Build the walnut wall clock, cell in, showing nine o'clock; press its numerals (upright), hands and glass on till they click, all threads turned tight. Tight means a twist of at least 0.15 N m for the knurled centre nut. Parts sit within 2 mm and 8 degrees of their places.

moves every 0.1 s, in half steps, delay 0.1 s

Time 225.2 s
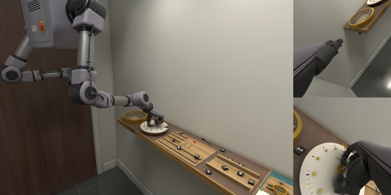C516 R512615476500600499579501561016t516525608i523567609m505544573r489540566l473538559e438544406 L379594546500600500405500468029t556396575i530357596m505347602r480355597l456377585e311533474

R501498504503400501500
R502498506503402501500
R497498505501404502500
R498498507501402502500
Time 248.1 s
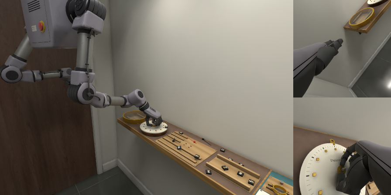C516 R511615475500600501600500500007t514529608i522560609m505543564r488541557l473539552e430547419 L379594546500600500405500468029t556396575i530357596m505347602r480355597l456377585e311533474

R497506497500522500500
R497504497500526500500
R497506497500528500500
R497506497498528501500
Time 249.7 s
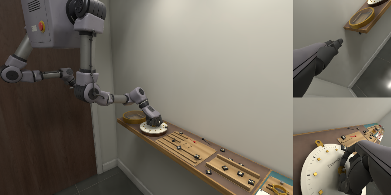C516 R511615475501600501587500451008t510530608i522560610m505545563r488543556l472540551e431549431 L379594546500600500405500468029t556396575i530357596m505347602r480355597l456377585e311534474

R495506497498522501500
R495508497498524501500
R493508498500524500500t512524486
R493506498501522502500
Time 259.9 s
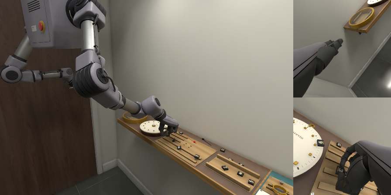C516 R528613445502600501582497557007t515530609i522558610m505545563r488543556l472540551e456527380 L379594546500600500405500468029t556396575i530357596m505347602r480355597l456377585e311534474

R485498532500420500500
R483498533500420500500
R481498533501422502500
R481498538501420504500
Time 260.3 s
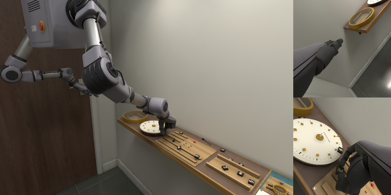C516 R524612451502600502545498589007t515530609i522558610m505545563r488543556l472540551e463524379 L379594546500600500405500468029t556396575i530357596m505347602r480355597l456377585e311534474

R481496540503424503500
R481494540503432501500
R482496535501446502500
R485498530501460502500
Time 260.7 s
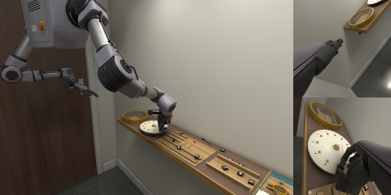C516 R520612460500600503496497600007t515530609i522558610m505545563r488543556l472540551e474523383 L379594546500600500405500468029t556396575i530357596m505347602r480355597l456377585e311534474

R491500518501478502500
R497500505501490502500
hold
hold
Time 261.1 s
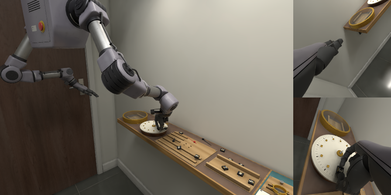C516 R518612463499600503481496598007t515530609i522558610m505545563r488543556l472540551e476526388 L379594546500600500405500468029t556396575i530357596m505347602r480355597l456377585e311534474

R500500500
hold
R500500500497498503500
R503498501490492509500
R505496503489486516500
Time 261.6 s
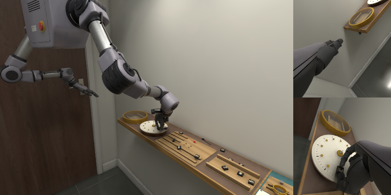C516 R518612463496600500479499598007t515530609i522558610m505545563r488543556l472540551e477526389 L379594546500600500405500468029t556396575i530357596m505347602r480355597l456377585e311534474

R506494504487482519500
R503496501488484514500
hold
R500500500497498503500
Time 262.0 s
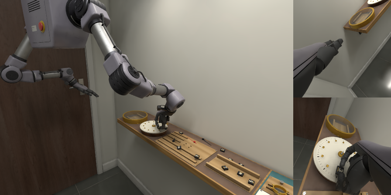C516 R518611463486599492469503595007t515530609i522558610m505545563r488543556l472540551e480529396 L379594546500600500405500468029t556396575i530357596m505347602r480355597l456377585e311534474

hold
hold
hold
R499504498501500497500
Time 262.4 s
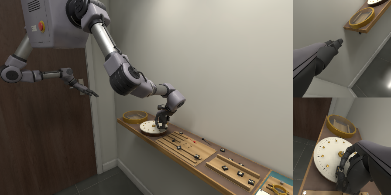C516 R518611463486599492469504595007t515530609i522558610m505545563r488543556l472540551e480529396 L379594546500600500405500468029t556396575i530357596m505347602r480355597l456377585e311534474

R499506498
R499508498
R500508500
R501508502
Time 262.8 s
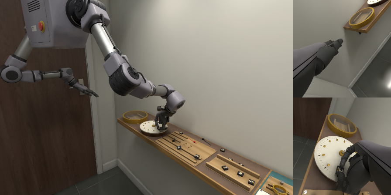C516 R518612463487599492469503595007t515530609i522558610m505545563r488543556l472540551e480530397 L379594546500600500405500468029t556396575i530357596m505347602r480355597l456377585e311534474

R500508500
R500506500
R500506500
hold
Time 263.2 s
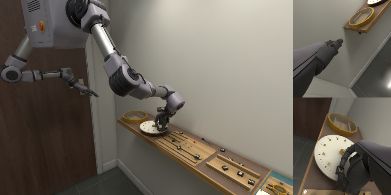C516 R518614463487599492469503595007t515530609i522558610m505545563r488543556l472540551e479531398 L379594546500600500405500468029t556396575i530357596m505347602r480355597l456377585e311533474

R500500500
hold
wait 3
Rt501508497i499492495
hold
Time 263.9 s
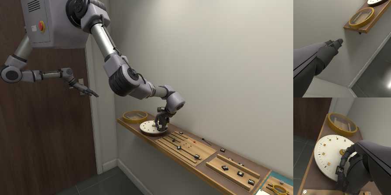C516 R518614463487599492469503595007t515530609i522558610m505545563r488543556l472540551e479531398 L379594546500600500405500468029t556396575i530357596m505347602r480355597l456377585e311534474

Rt501504499i500496498
Rt501500500i500500501
Rt500499500i500501500
hold
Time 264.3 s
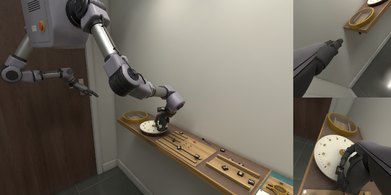C516 R518613463487599492469503595007t515529609i522559610m505545563r488543556l472540551e479530398 L379594546500600500405500468029t556396575i530357596m505347602r480355597l456377585e311534474

Rt499498500i500502500
Rt500497500i501505500m500499503r500499502l500499502
Rt500496500i500507500m500499507r500499505l501498505
Rt501498500m500498507r500499506l501498506
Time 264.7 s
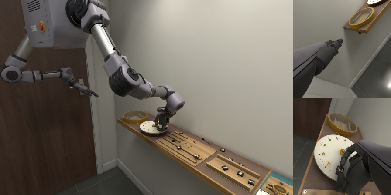C516 R518614463487599492469503595012t515526609i522564610m505544566r488542558l473539553e479531398 L379594546500600500405500468029t556396575i530357596m505347602r480355597l456377585e311534474

Rt501500500m500500506r500499506l500499505
Rt500501500m500500505r500499505l500500504
R500498500r500499504l500500502
R500494500
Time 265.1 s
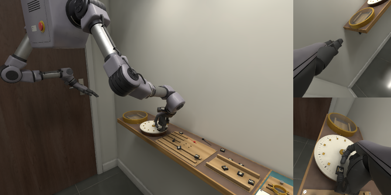C516 R518614463487599492469503595014t516526609i523566610m505543573r489540564l473538559e479531398 L379594546500600500405500468029t556396575i530357596m505347602r480355597l456377585e311534474

R500486500
R500478500l500500501
R500472500
R500468500
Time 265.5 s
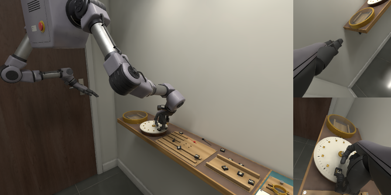C516 R518609463487599492469503595013t515526609i523566610m505543574r489540566l473538560e481528395 L379594546500600500405500468029t556396575i530357596m505347602r480355597l456377585e311534474

R500474500
hold
hold
R501502502502498499500
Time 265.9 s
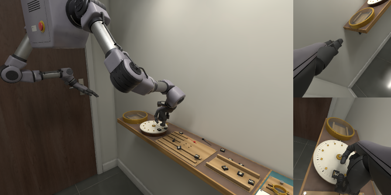C516 R518606463487599492469503595013t515526609i523566610m505543574r489540566l473538560e482526393 L379594546500600500405500468029t556396575i530357596m505347602r480355597l456377585e311534474

R508504504505490496500
R516506510510480492500
R523510511517468486500
R525512513520458483500
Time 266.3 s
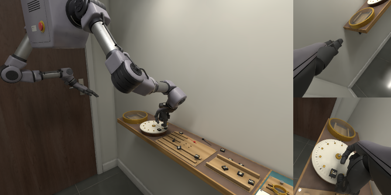C516 R521607465493600498457499590013t515526609i523566610m505543574r489540566l473538560e483527396 L379594546500600500405500468029t556396575i530357596m505347602r480355597l456377585e311534474

R523512511520458483500
R521510514520460483500
R521510512515468487500
R518508509510476491500
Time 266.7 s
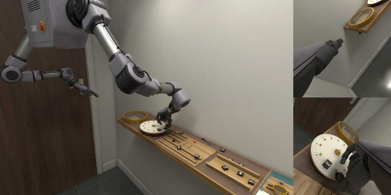C516 R526610468503599511433494574014t515526609i523566610m505543574r489540566l473538560e485530403 L379594546500600500405500468029t556396575i530357596m505347602r480355597l456377585e311534474

R511504507505488496500
hold
R500500500500500500500
hold
hold
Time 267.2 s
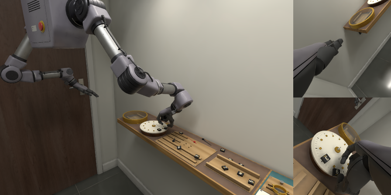C516 R528610469504599514429493570014t515526609i523566610m505543574r489540566l473538560e486530405 L379594546500600500405500468029t556396575i530357596m505347602r480355597l456377585e311534474

R499502498
R501504497
R500508500
R501510502
R501512502
